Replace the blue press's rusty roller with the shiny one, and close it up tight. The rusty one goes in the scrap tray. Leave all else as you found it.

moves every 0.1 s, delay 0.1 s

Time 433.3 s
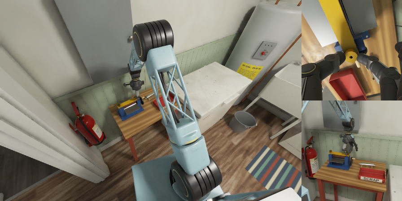C548 R470690436500600500463500593022t500475676i530595676m500520678r470595676e504542357

R500499500500451500500
R500499499500451500500
R501500499500451500500
R501500499499450500500
R502499499499450500500
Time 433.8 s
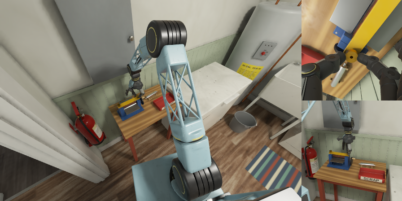C548 R470690435500600500401500514022t500476676i530595676m500521678r470595676e516543362

R502500499500451500500
R502499498500451500500
R503499499500451500500
R503500499499452499500
R504499499499453499500
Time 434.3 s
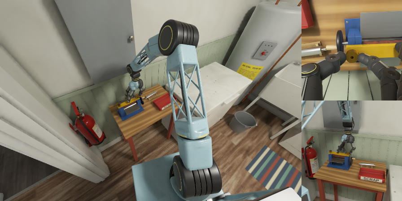C548 R470690435500600500423500436022t500477676i530595676m500522678r470595676e528546368

R504499499500453500500
R505499499500453500500
R505499500500453499500
R504499501500453499500
R503499501500454500500
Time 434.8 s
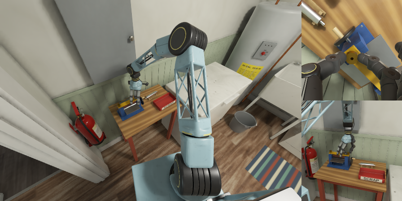C548 R470690435500600500503500400022t500477676i530595676m500522678r470595676e539550372

R503500501499454500500
R503500501499462499500
R503500500500480500500
hold
R503500500
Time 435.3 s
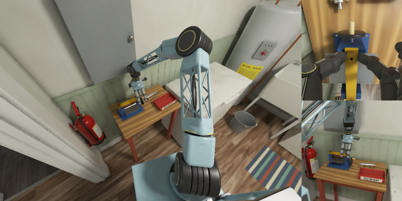C548 R470690435499600500554501416021t500476676i530595676m500521678r470595676e546554376

R503500501500501499500
R503498500
R503492500
R505487496t500510496m500484494r500499501
R510487487500502500500t500509497m500486495
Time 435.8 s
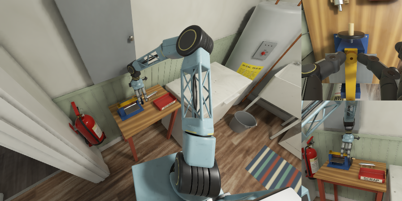C548 R471687435500600500554500416021t500476676i530595676m500521678r470595676e546552374

R518493478t500505498i500499501m500491497
R527501470500503500500t500506498i500500501m500490497
R532509466499504500500t500505498m500491497
R536513468499506500500t500506498i500501500r500501500
R538516473499507500500t500507498m500489496
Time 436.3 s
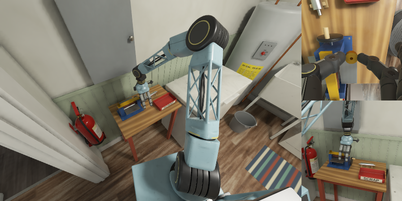C548 R486688420500600501548501412022t500475676i530595677m500521678r470595676e554542364

R539520477500508500500t500508497m500487495
R536525481500509500500t500507498i500499500m500489496r500499500
R527530486499507500500t500506498m500491497
R518536492t500507498m500489496
R509540496500501499500t500508497m500487495
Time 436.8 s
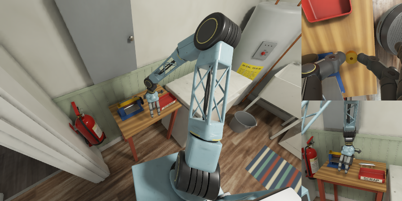C548 R503703410499600500537500407022t500476676i530594677m500521678r470594676e558543365

R503539499t500509497m500485495
R500537500t500511496m500484494
R500532501t500512496m500482493
R500523500
R499514499
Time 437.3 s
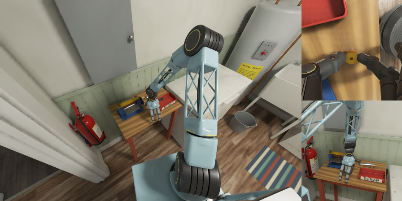C548 R503722410500600500536500407021t500476675i530594677m500521678r470594676e552553374

Rt500511496
R500501500t500508497m500486495
Rt500505499m500492498
Ri500501499r500501500
Ri500502499r500502499
Ri500503499m500491497r500502499
hold
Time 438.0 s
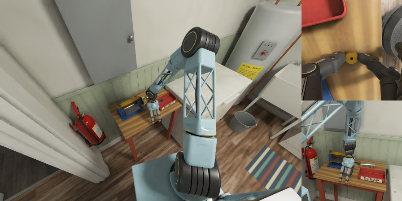C548 R503723410500600500536500407023t500476676i530597675m500521679r470596675e551554375

hold
R499500499
R499502499
R500505500
R501506501
R500499500t500506498m500491497r500501500
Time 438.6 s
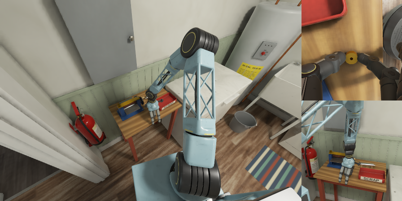C548 R503725410500600500536500407022t500476676i530597675m500521678r470596675e550555376

Ri500499500m500490497r500500501
Rr500499501
Ri500498501r500498501
R501500500r500499500
hold
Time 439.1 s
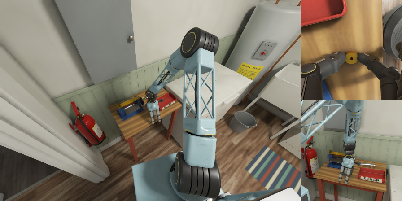C548 R503724410500600500536500407022t500476676i530596676m500521678r470595676e550555375

Rm500491497r500499500
Rt500502499m500496499r500499500
Rt500499500i500501500m500501500r500501500
Rr500501500
R500499500t500499500m500501500
R500494500t500499500m500501500
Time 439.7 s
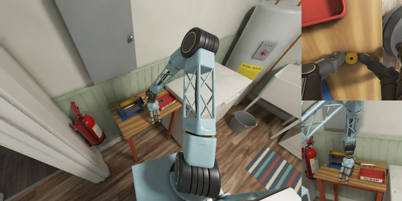C548 R503724410500600500536500407025t500474676i530596676m500523678r470596676e551554375

R500486500t500498500m500502500
R498474497t500494500i500506496m500506500r500507497
R496464494500501500500t500492500i500515492m500508500r500517490
R494468491500514500500t500494500i500520487r500521487
R493478490500531500500i500519487r500518487
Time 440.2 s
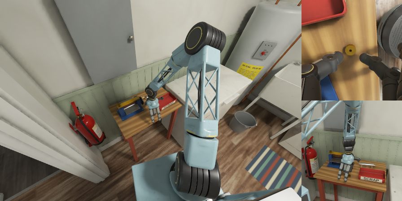C548 R502712409500600501533501406038t500468676i530607671m500529679r470607671e552545367

R492487490499543501500i500511491r500512490
R492490491500547501500i500510491r500507494
R493492490500549500500i500508493r500505496
R491492488500550500500i500505496
R489492487500551500500i500505496r500501499
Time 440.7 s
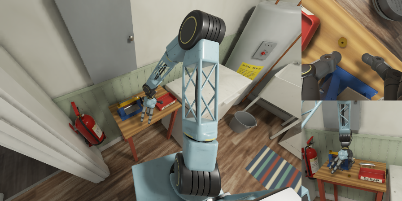C548 R498705403500600500451500413042t500466676i530620661m500531679r470624658e538535358

R489492486500551500500i500503497
R489492485500551500500
R489491486500550500500i500502498
R488491487500550501500i500504496
R487492488499551501500
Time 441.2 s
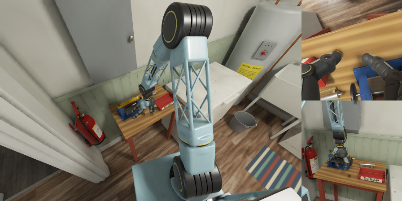C548 R492701395500600501400500492042t500466676i530622660m500531679r470624657e522529348

R487492489499551500500i500504496
R486492491500550500500i500504496
R484492492500550500500e469495479
R483492494499551500500i500503497
R482492496499550500500
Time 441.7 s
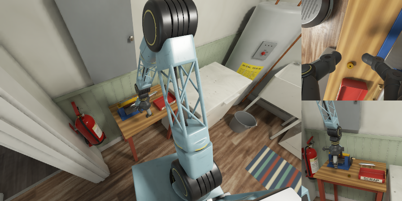C548 R485696390500600500438500578042t500466676i530622659m500531679r470624657e507526337

R481492498500548500500
R480492501500547500500
R478492503500547500500
R477493506500546500500i500503497
R476493509500545500500
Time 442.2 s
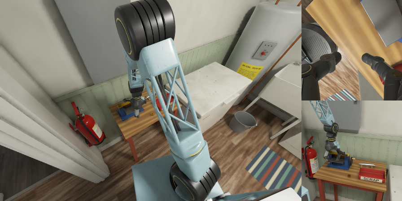C548 R473691391500600500533500594042t500466676i530621660m500531679r470624657e493526328

R475493511500544500500
R475493511499544500500i500503497
R474493512499544500500
R474494512500543499500e467514486
R475494512500542499500i500503497e468515485
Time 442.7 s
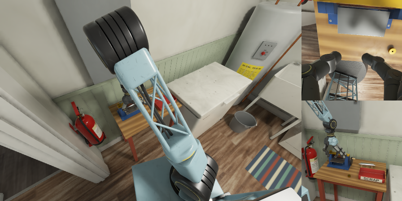C548 R460688397500600500589500545042t500466676i530619662m500531679r470624657e476533321

R475493511500542500500e471515487
R476493512500542500500i500503497
R475493512500542500500i500507494
R475494511500542500500i500507494
R476494511500541500500i500507493
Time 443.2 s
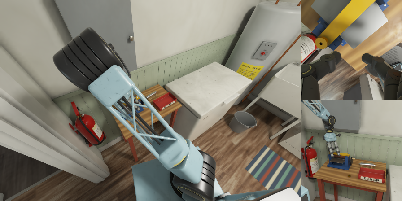C548 R446684403500600500594500466042t500466676i530620661m500531679r470624657e461542315

R477494511500540500500i500503497
R477494512500540500500
R480495510500535500500
R486496507500525500500e484516493
R493497504500515500500e490510495
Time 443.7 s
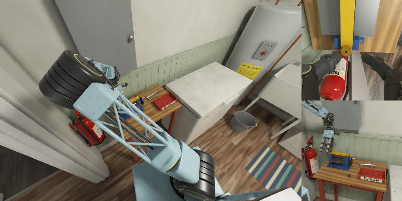C548 R434681408500600500548500413042t500466676i530625656m500531679r470624657e450552311

R497499501e497503498
hold
hold
R500500500
R500504500
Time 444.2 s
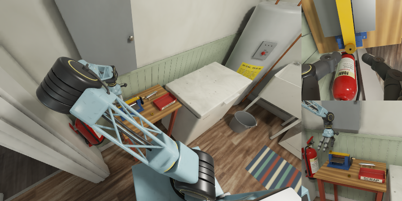C548 R433681409500600500541500409042t500466676i530625656m500531679r470624657e449553310

R500510501
R500515501
R500517501
R501516501
R501513500
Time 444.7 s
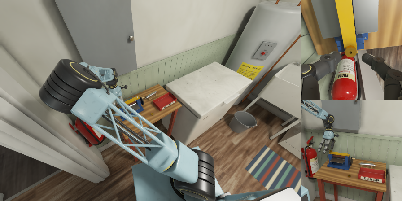C548 R433687409500600500541500409042t500466676i530625657m500531679r470624657e447557313

R500509500
hold
hold
Rt500502500m500497500
Rt500506500m500494500
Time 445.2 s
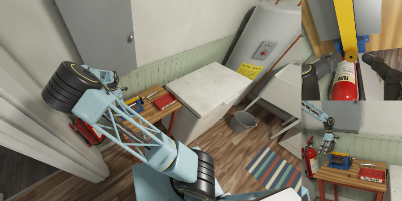C548 R433690409500600500541500409041t500466676i530625657m500531679r470624657e446558314

hold
Rt500506500m500494500
Rt500506500m500494500
Rt500506500m500494500
Rt500501500m500494500
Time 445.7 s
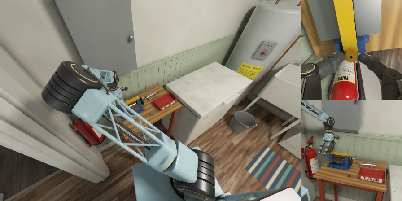C548 R433690410500600500541500409025t500474676i530625657m500522679r470624657e447558313

Rt500502499m500498499
Rt500506498i500498502m500492497r500498502
Rt500511496i500493506m500486494r500493506
Rt500514496i500493506m500482493r500493506
Rt500513496i500492506r500492506
Ri500492506r500492506
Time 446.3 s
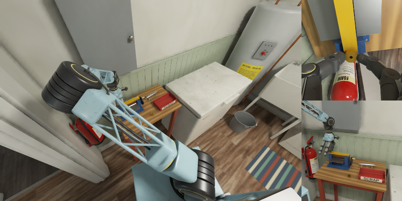C548 R433690410500600500541500409022t500475676i530618663m500520678r470617663e446558313

Ri500492506r500492506
Ri500492505r500492505
R501500500500497500500i500492505r500492505
R501499500501481500500i500492505r500492505
R501499500501464500500i500492505r500492505
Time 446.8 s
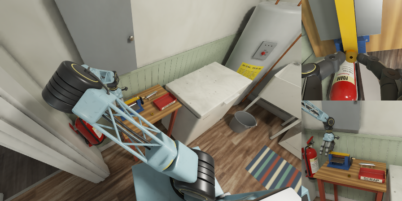C548 R433690410500600500552500414022t500475676i530606671m500520678r470605671e448556314

R501499500500456500500i500492505r500493504
R500499501500454500500
R500499501500454500500
R500499501500454501500
R500499501500453501500
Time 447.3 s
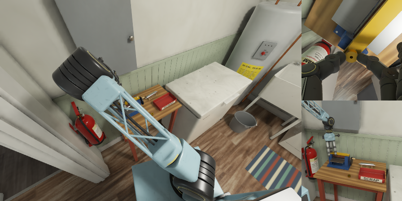C548 R433691410500600500599500484021t500476676i530598676m500521678r470599675e457550322

R500499501501452500500t500511496i500501499r500498500e515491511
R500499501501453500500
R500499501500453501500i500500499r500498501
R500499501500453501500i500498501r500498501
R500499501500452500500i500497501
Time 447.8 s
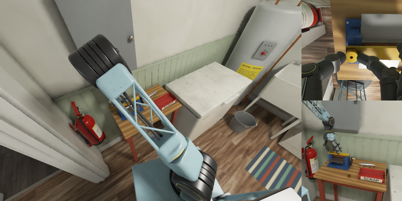C548 R433691410500600500573500568021t500476676i530598675m500521678r470596676e466545329

R500499501500451500500
R500499501500451500500
R500499500500451501500
R499499500500451501500
R500499500500451500500
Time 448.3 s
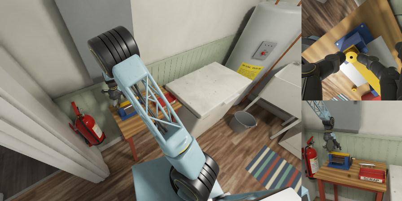C548 R433691410500600500488500599021t500475676i530595676m500520678r470595676e477542337

R500499500500451500500
R500499500500465500500
R500499500500486500500
hold
hold
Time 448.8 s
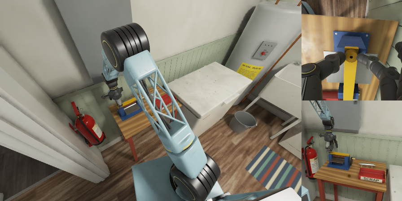C548 R432691410500600500442500581021t500475676i530595676m500520678r470595676e482541341

R501499500500480500500
R501499499500458500500
R501499500500451500500e517499513
R501499500499450500500
R502499499499450500500
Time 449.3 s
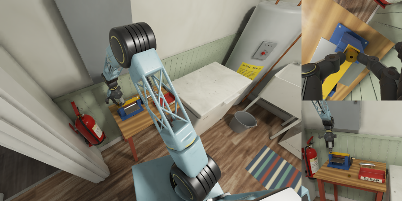C548 R432691410500600500401500516022t500476676i530595676m500521678r470595676e489541347

R502500500500451500500
R503499500500451500500
R503499500500451500500
R503500500500451500500
R503500500500450500500
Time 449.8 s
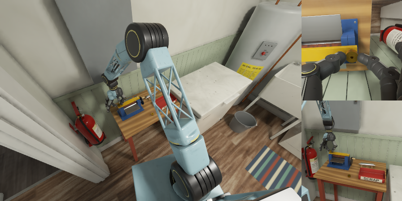C548 R432691410500600500423500437022t500477675i530595676m500522678r470595676e499543355

R503500500500450499500
R504500501500452499500
R504500501500453499500
R504500501499453500500
R504500501499453500500e517508513
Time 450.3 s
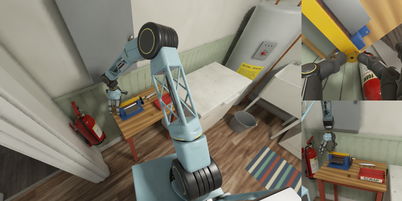C548 R432690409500600500504500400021t500477675i530595676m500522678r470595676e509547364

R504500502500453499500e516508512
R504500502500453499500e517510514
R504501502500457500500t500509497i500499500m500480492
R504501502500475500500
R504501502500492499500
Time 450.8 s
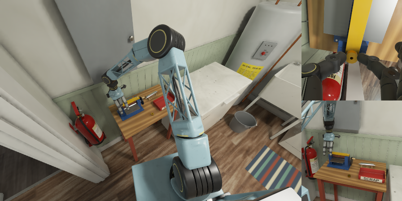C548 R432690409499600500572501431021t500476675i530594676m500521678r470595676e516551370

hold
hold
R501500500500500500500
hold
hold
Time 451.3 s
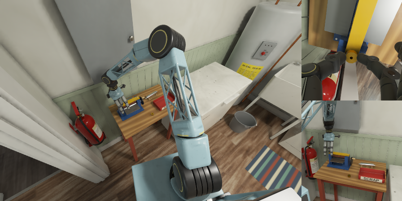C548 R432690409500600501574501433021t500476675i530594676m500521678r470595676e516551370

hold
R500500500500500500500
hold
hold
hold
R500500500500500500500
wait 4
R502500501500501500500t500505499m500490497
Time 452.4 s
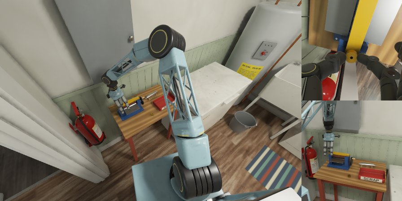C548 R432690409499600501574501433021t500476675i530594676m500521678r470595676e516551369

R504500502499503499500t500501500m500499500
Rt500499500m500501500
R503501502500504500500
R502500501500520500500t500499499m500501499
R500500499500538500500i500502499m500501500r500502499
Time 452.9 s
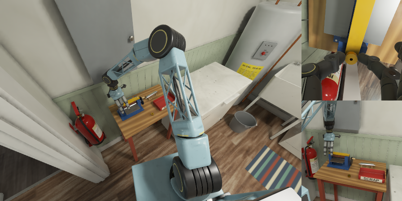C548 R433690410500600500563500422025t500474676i530594676m500522678r470595676e515550368

R499500499500546500500t500495500i500504498m500505500r500504498
R500499499500548500500i500517491m500507500r500516492
R500499500500548500500i500520489r500520489
R500500499500547500500i500516490m500503500r500518489
R499499500500547500500i500513491m500501500r500510492
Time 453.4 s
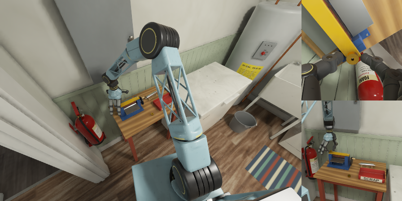C548 R433690410500600500478500402036t500470676i530613666m500529678r470615666e507545361

R500499500500548500500i500510492m500499500r500506495
R500500500500549500500i500508494r500505496
R500500499500549500500r500505496
R500500499500549499500i500502498r500505496
R500500499500549499500r500505495
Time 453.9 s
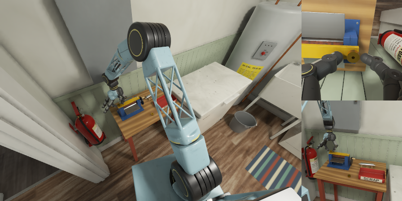C548 R433690410500600500409500460036t500470676i530624657m500529678r470620661e497542353

R500500500500549500500i500501499
R500499500500549500500i500504496r500504496
R500499500500549500500r500503497e479498482
R499500499500549500500r500503497
R499500499500549500500
